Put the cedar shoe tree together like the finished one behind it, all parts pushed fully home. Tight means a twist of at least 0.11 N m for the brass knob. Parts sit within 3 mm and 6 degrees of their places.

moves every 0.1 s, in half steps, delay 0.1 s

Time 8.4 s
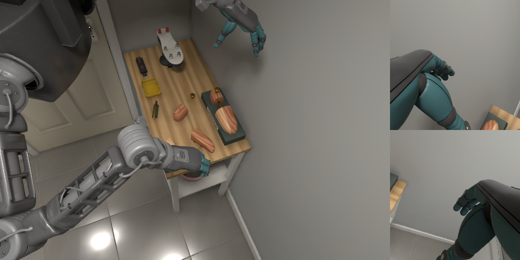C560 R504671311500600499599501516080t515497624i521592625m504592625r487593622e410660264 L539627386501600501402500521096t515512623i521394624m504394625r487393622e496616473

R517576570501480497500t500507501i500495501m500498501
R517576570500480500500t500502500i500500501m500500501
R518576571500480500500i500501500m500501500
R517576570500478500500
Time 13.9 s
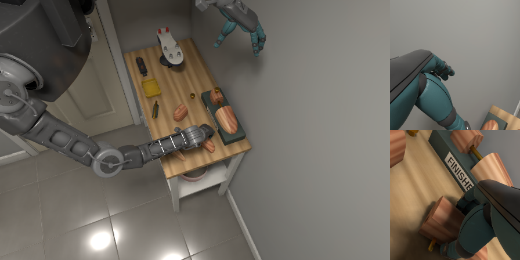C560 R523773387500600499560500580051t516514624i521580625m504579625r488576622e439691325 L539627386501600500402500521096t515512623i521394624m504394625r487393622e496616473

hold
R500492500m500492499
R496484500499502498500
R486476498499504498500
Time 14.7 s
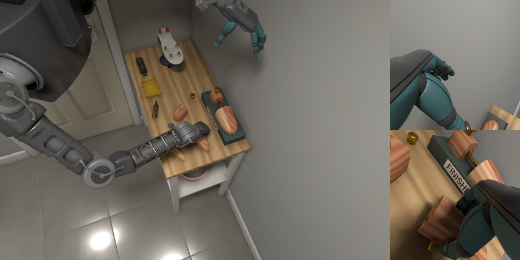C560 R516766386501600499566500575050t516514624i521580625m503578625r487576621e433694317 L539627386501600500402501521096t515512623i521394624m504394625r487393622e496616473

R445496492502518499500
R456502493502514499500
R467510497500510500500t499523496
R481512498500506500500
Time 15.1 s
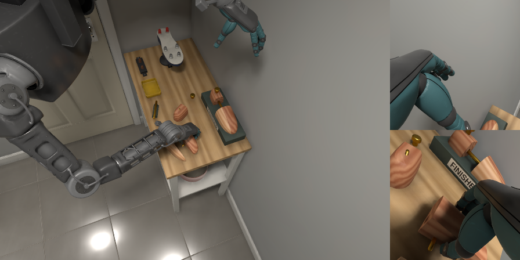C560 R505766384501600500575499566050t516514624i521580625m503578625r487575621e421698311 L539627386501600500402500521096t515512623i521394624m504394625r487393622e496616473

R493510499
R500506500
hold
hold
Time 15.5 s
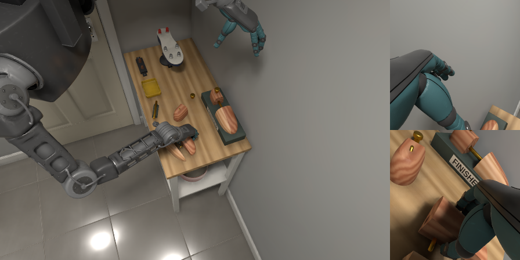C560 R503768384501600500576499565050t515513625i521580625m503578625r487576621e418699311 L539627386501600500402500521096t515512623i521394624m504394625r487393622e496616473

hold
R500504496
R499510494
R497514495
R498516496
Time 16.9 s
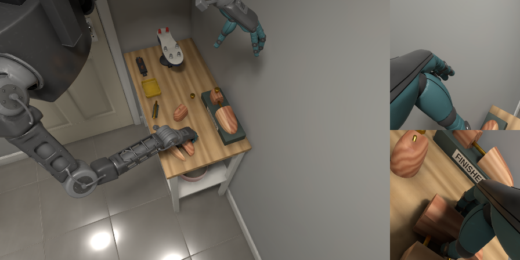C560 R503772383501600500576499565049t515514624i521579625m503577625r487575621e418699311 L539627386501600500402501521096t515512623i521394624m504394625r487393622e496616473

R505500493
R506502490
R504506491
R502508495
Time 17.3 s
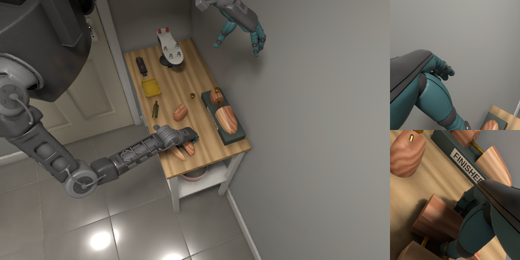C560 R504771382501600499576500565048t516514624i521578625m503577625r487575621e418699311 L539627386501600500402500521096t515512623i521394624m504394625r487393622e496616473

hold
hold
hold
R500500496500504500500
R502498495500506500500
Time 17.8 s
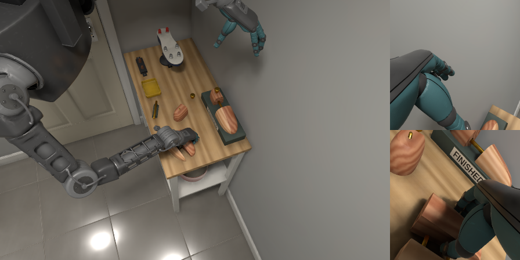C560 R504772381501600499576500565049t516514624i521578625m503577625r487575621e419699311 L539627386501600500402500521096t515512623i521394624m504394625r487393622e496616473

R504498494500506500500
R504500496500506500500
R503502496
R502504499500502500500
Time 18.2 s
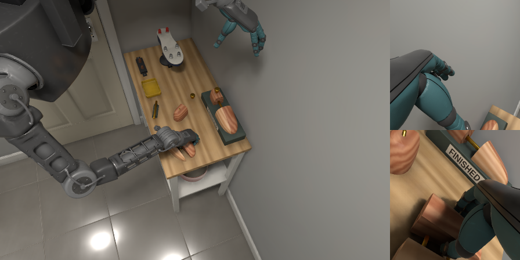C560 R505772380501600499579499561049t516514624i521578625m503578625r487575621e417699311 L539627386501600500402500521096t515512623i521394624m504394625r487393622e496616473

hold
hold
R500500500
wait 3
Rt498519497i499492499m501493498
Rt499508499i500496500m500497499r500499500
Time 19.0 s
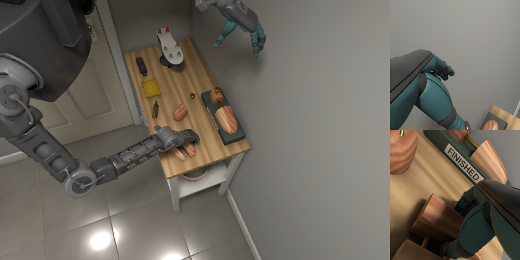C560 R505772380501600499580499560049t516514624i521578625m503578625r487575621e417700312 L539627386501600500402500521096t515512623i521394624m504394625r487393622e496616473

Rt500499500i500501500m500501500r500501500
Rt500497500i500503500m500503500r500503500
Rt500496500i500505500m500505500r500505500
Rt500493500i500508500m500509500r500511500
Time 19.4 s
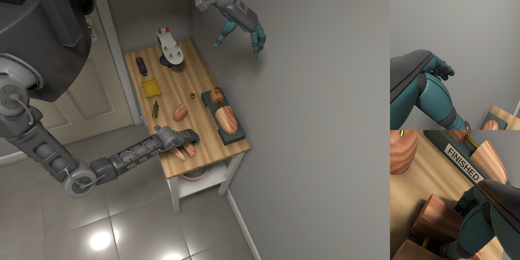C560 R505772380501600499580499560054t516511624i521580625m503580625r487577621e417700312 L539627386501600500402500521096t515512623i521394624m504394625r487393622e496616473

Rt500495500i500506500m500506500r500509500
Ri500503500
Rt499500500
R500496500
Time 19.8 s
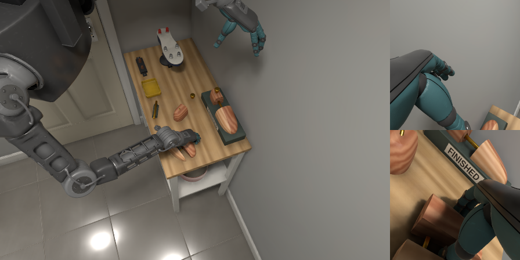C560 R505772380501600499580499560066t516506624i521587625m503587625r487587621e417700312 L539627386501600500402500521096t515512623i521394624m504394625r487393622e496616473

R499490498
R496478497
R495466498
R487458497501498502500
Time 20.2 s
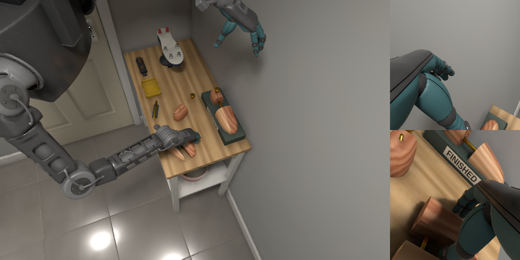C560 R504768380501600499580499560065t515506624i521587625m503587625r487587621e417699310 L539627386501600500402500521096t515512623i521394624m504394625r487393622e496616473

R481456494499494503500
R476464492498494501500
R477474494500494500500
R480484497501494502500
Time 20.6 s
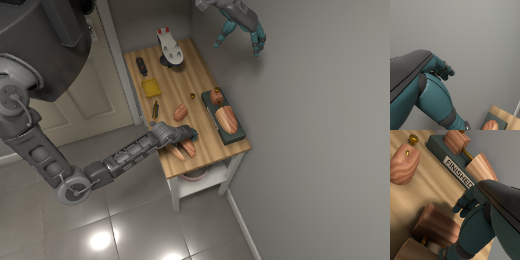C560 R500760379501600499578500563065t515506624i521587625m503587625r487587621e415698305 L539627386501600500402501521096t515512623i521394624m504394625r487393622e496616473

R488490495
R495496498
hold
hold
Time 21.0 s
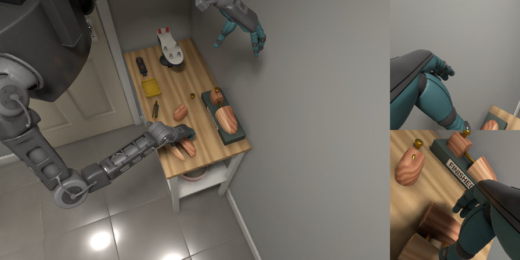C560 R498758378500600499576501565065t515506624i521587625m503587625r487587621e413697303 L539627386501600500402500521096t515512623i521394624m504394625r487393622e496616473

R500500500t500497500i500504500m501504500r500504500
Rt500485500i500515501m501516500r500515500
Rt500476496i500526495m500523497r500526496
Rt497477492i500523491m500523494r501521495
Rt498484493i500514493m500516494r501514494
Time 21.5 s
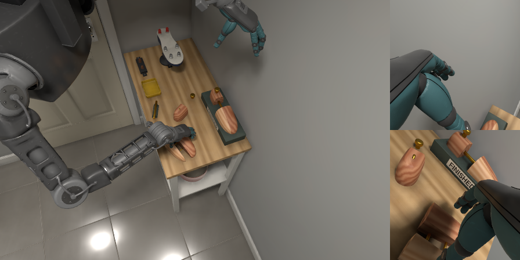C560 R498758378500600499576501565096t515491624i521604625m504602625r487603621e413697303 L539627386501600500402500521096t515512623i521394624m504394625r487393622e496616473

Rt501491495i500508495m500508496r500507496
Rt502497498i500502498r500504498
R500506500500498500500t502499499
R500514500t501500500
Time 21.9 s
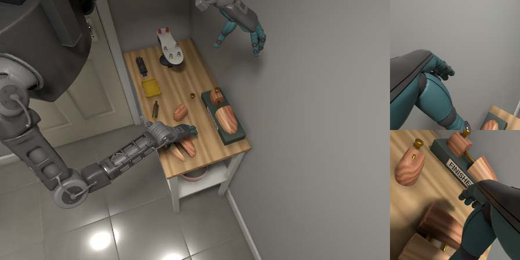C560 R498758378500600499576501565096t514476617i521618618m504617619r488618615e413697303 L539627386501600500402500521096t515512623i521394624m504394625r487393622e496616473

R500524500500498500500
R498534501500496500500
R498540501500496500500
R500542500500496500500
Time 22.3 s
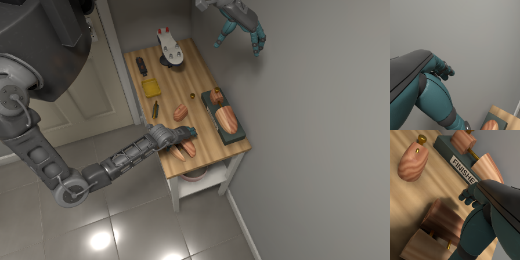C560 R497763378500600499575501566096t515476617i521617617m504617619r488618615e414698304 L539627386501600500402500521096t515512623i521394624m504394625r487393622e496616473

R501540502
R500536500
R500526500
R500516500
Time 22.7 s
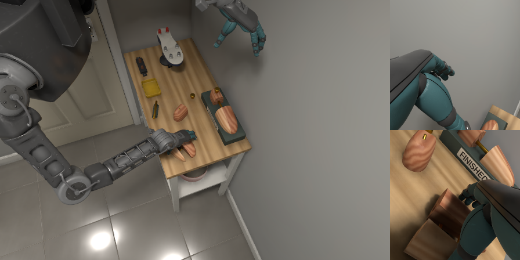C560 R497772378499600499574501568096t515476617i521617617m504618619r488618615e414698306 L539627386501600501402501521096t515512623i521394624m504394625r487393622e496616473

R502508504
R506502508
R511500508
R512500505
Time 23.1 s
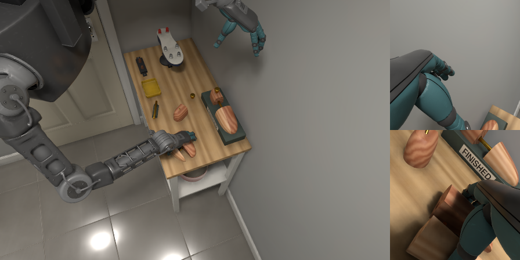C560 R498774379500600499574501568096t515476617i521617617m504618619r488618615e415699308 L539627386501600500402500521096t515512623i521394624m504394625r487393622e496616473

R512500505
R512498505
R513498507
R511496508
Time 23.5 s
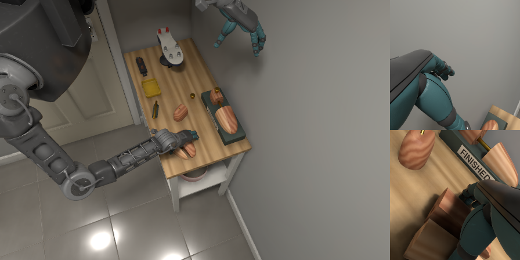C560 R501774380500600499574501568096t515476617i521617617m504618619r488618615e417699309 L539627386501600501402500521096t515512623i521394624m504394625r487393622e496616473

R508496507
R504498504
R504500503
hold
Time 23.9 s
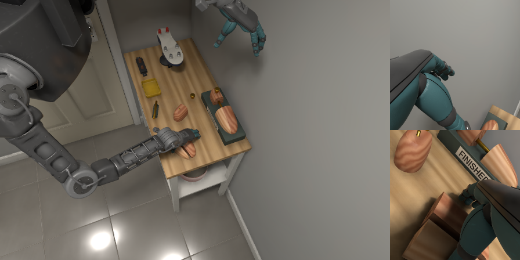C560 R502774381500600499574501568096t515476617i521617617m504618619r488618615e419699311 L539627386501600500402501521096t515512623i521394624m504394625r487393622e496616473

hold
hold
R497498499t500507504i500491506m500490506r500491506
R493498499t500513506i500488507m500488506r500488507
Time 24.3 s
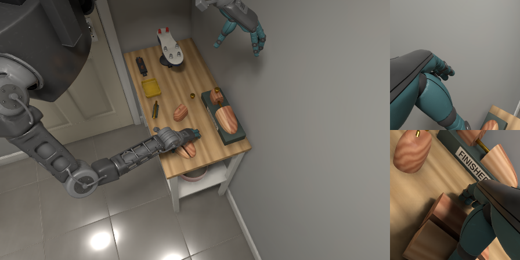C560 R503774382500600499574501568096t515476617i521617618m504617619r488618615e419699311 L539627386501600500402500521096t515512623i521394624m504394625r487393622e496616473

R492500497i500486507m500488505r500487505
R492500497t500497498i500486503m500488502r500487502
R493500499t500491495i500490501m500490500r500488500
R492500497m500495500r500495500
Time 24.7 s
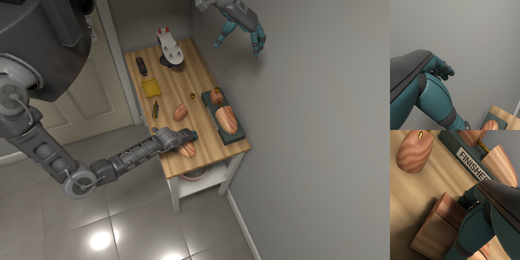C560 R501773381500600499574501568096t515484621i521598626m504601625r488600621e418699310 L539627386501600500402501521096t515512623i521394624m504394625r487393622e496616473

R492500497i500496500m500495500r500495500
Rt500503501i500498500m500499500
R497500499t500512504i500493501m500496500r500495500
Rt500522506i500488501m500494500r500499500
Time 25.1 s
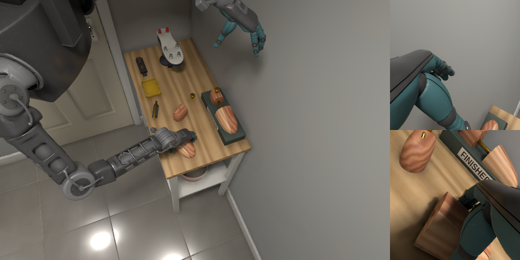C560 R500773381500600499574501568096t515480618i521594625m504596625r488594621e417699309 L539627386501600500402500521096t515512623i521394624m504394625r487393622e496616473

Rt500526505i500484501m500492500r500497500
Rt501519503m500494500
Rt501521503i499483499m500493500r500494500
Rt500502501i500503499m500503500r500503500
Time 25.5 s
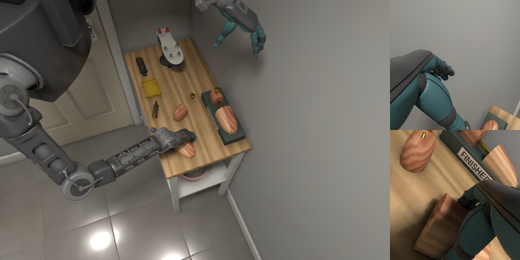C560 R499773381499600499574501568080t515494623i521590626m504590625r488590621e416699309 L539627386501600500402500521096t515512623i521394624m504394625r487393622e496616473

Rt500508501i500504499m500504500
Rt501511501i500505499m500505500
Rt501511501m500503500
Rt501510501
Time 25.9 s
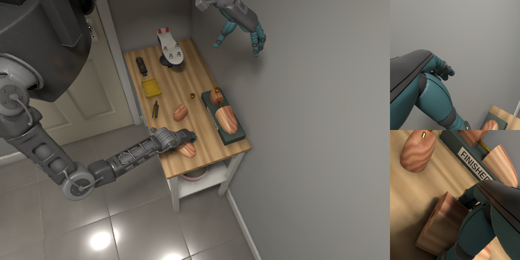C560 R499773381499600499574501568082t515498624i521596625m504595625r488593621e416699309 L539627386501600500402500521096t515512623i521394624m504394625r487393622e496616473

Ri500498500
Rt500508501i500496501m500498500
Rt500508501i500495501
Ri500494501m500496500
Ri500493501r499499500 Lr500504501
Rm500495501 Li501500500m501500500r500524499
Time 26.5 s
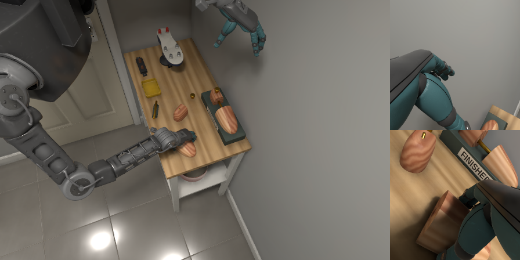C560 R500773381500600499574501568082t515500624i521597625m504596625r488594621e416699309 L539627386501600500402501521096t515512623i521394624m504394625r487393622e496616473

Rt500509501i499492501r500499500 Li502500500m502500500r501558481
Ri499492501m500495500 Li502500500r502558455
Ri499492501 Lr503535450
Rt500510501i500491501m500495500
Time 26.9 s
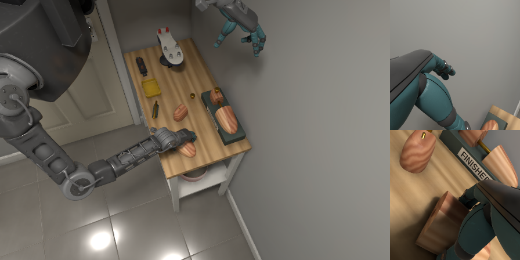C560 R500773381500600499574501568081t515499624i521595625m504594626r487593621e416699309 L539627386501600500402500521096t515512623i523395624m506394625r489451601e496616473

Rt500511501 Lr501501489
Rt500512501i500491501m500495500 Lr500500495
Rt500509501i500494501m500497500r500495500 L498502501t500492501i500511501m500508500
Rt500516501i500491501m500496500 L493510504t500488501i500515501m500512500
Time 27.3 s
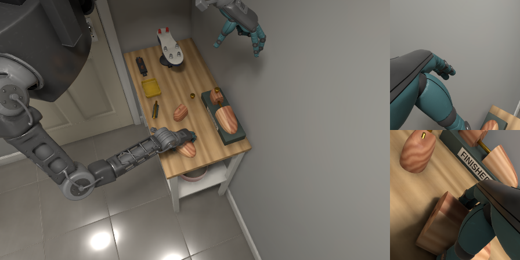C560 R500773381500600499574501568081t515498624i521595625m504594625r488593621e416699309 L539627386501600500402501521096t515512623i523394624m506394625r490460568e496616473

Rt501527500i500485501m500493500 L486522507t500486501i501513500m500512500
Rt501534498i500482500m500491499r500496500 L479536513500498500500t500488500i501511500m500512500
R500500500 L472550516t500487500i500512500m500512500
R503494501t501532498i499482500r500495500 L463566521500498500500t500487500i500512500m500512500
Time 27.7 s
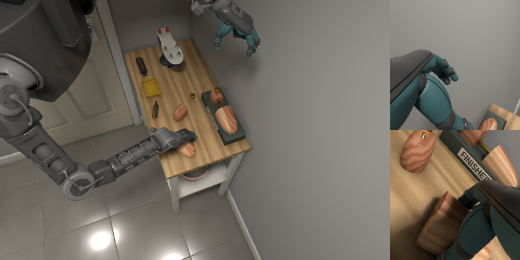C560 R500773381500600499574501568080t515499624i521594625m504593625r487591621e416699309 L536631388501600500402501520072t515497624i524412625m506408625r490460566e495618476

R510486502499504498500i499481501 L456576524500496500500t500488500i500512500m500512500
R524482503501510497500 L452584529t500490500i500512500m500512500
R538484505502518499500m501491500 L450588530501498502500t500491500i500505500m500512500e483536542
R556490505500526500500 L450588530501496502500t500491500i500505500m500505500e481532543
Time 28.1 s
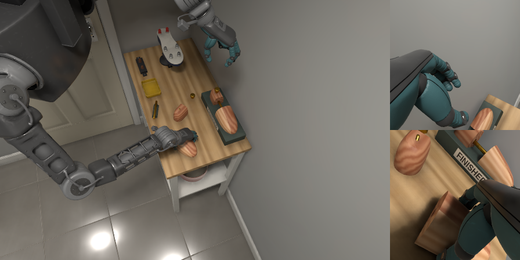C560 R502771381500600499576500565079t516500624i520595625m504593625r487591621e417699310 L527647393501600500402501518041t515482624i524428626m506424625r490460566e493627485

R566494507500530500500 L450588530t500497500i500503500m500505500e480534539
R564498506500530500500 L448590531501498502500t500497500
R555500503500526500500 L447590529500496500500t500496499i500503499m500504499r500500499
R545504504500522500500t500531498 L450590530500496500500t500499500i500501500m500501500
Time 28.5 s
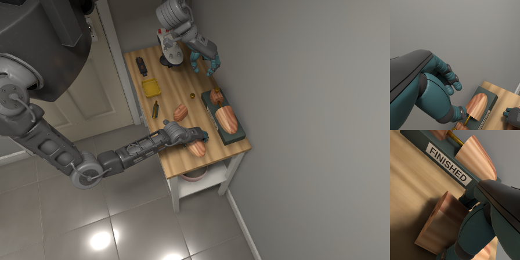C560 R515770382500600500588501548079t516500624i520595625m504594625r487591621e422700320 L516667400501600501401500516027t515475625i524433625m506432625r490460566e489635494

R533506503499516498500 L450590530t500499500
R520508503499510498500 L448590531501496502500t500501500e473532531
R511506499 L447590529r500500501e473530527
L450588530500496500500e472532525
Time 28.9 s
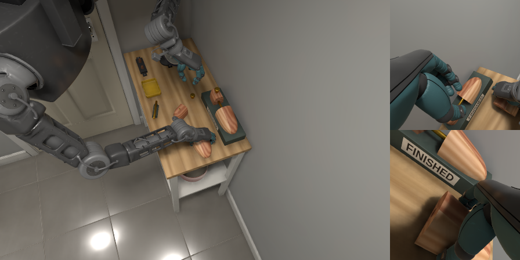C560 R522771383500600500593500536079t516500624i520594625m504594625r487591621e426699327 L505687406501600501401500513024t515473624i524434625m506433625r490460566e483643501

L450590530
R500500500t499532498 L448590531500498500500
R500500500 L448588531500496500500
L450588530e470532515
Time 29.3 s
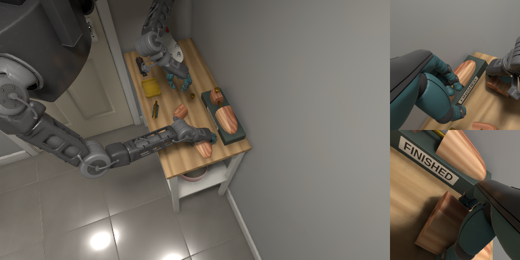C560 R523772383500600500593500536079t515500624i520594625m504594625r487591621e426699328 L494707413501600501401501511025t515474624i524434625m506433625r490460566e476651507

Rr501495500 L450590530501498502500e471530513
L448590531501496502500e471530510
L448590531500496500500e472532507
L450590530e472532507
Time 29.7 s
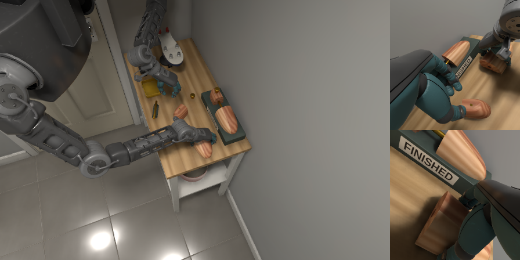C560 R523772383500600500593500536079t515500624i521594625m504594625r488591621e426699328 L483726419500600501400500508025t515474624i524434625m506433625r490460566e469658510

Ri500481500 L450588530500498500500e472532503
L450584530500496500500e475530499
L455580527500496500500
L461572524
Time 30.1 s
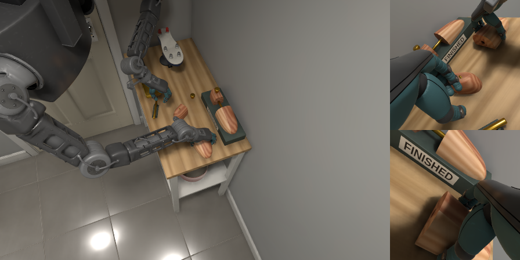C560 R523772383500600500593500536079t515500624i521594625m504594625r488591621e426699328 L472746426500600501400500506025t515474624i524434625m506433625r490460566e464665511

Rt500532499 L467560519500498500500
L476550514
L484540508
Rt501532498 L491530505e502510490
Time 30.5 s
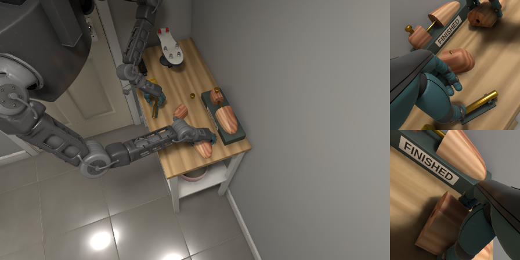C560 R523772383500600499593500536079t515499624i521594625m504593625r488591621e426699328 L465760430501600501400501504025t515474624i524434625m506433625r490460566e459671510

L497520504
Rm500491499
hold
Ri499482501
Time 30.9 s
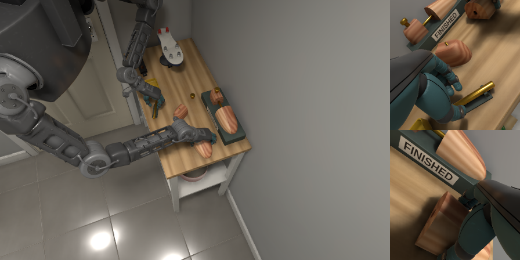C560 R523772383500600499593500536079t515499624i521594625m504593625r488591621e426699328 L464764431501600501400501504025t515474624i524434625m506433625r490460566e459672509

hold
hold
hold
hold
Rt501532499
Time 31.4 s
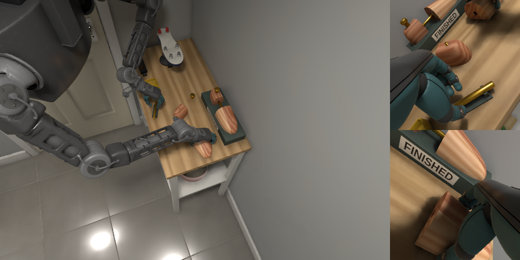C560 R523772383500600499593500536079t515499624i521594625m504593625r488591621e426699328 L464764431501600501400500504025t515474624i524434625m506433625r490460566e459672509

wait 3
Rr500495501
hold
hold
Rr500496500
hold
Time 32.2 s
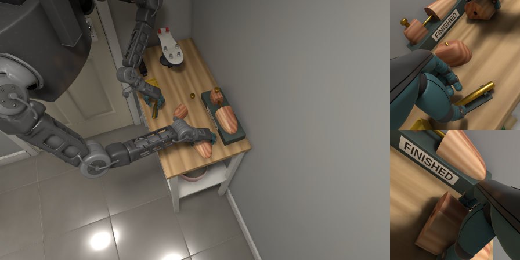C560 R523772383500600499593500536079t515500625i521594625m504593625r487591622e426699328 L464764431501600501400500504025t515474624i524434625m506433625r490460566e459672509

hold
hold
hold
hold
hold
hold
hold
Rm500491500
hold
hold
hold
hold
hold
hold
hold
hold
hold
hold
hold
hold
Rr501496500
hold
hold
hold
Rr500496500
hold
hold
hold
hold
hold
hold
hold
hold
hold
hold
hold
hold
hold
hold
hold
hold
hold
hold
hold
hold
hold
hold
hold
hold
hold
Rt500532498
hold
hold
hold
hold
Rt500531498
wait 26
L499502498
L502508495500498500500
L504514491
L504522491
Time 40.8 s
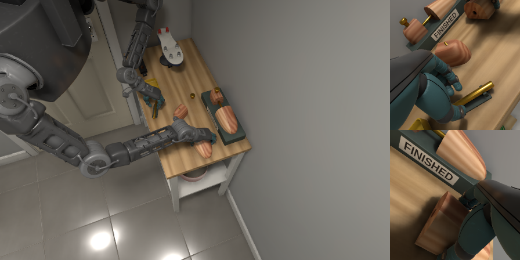C560 R523772383500600499593500536079t515500624i521594625m504593626r487591622e426699328 L464765430500600501400500504025t515474624i524434625m506433625r490460566e459673508

L503526492
L502522495
L502514499
Rm501491499 L501506502
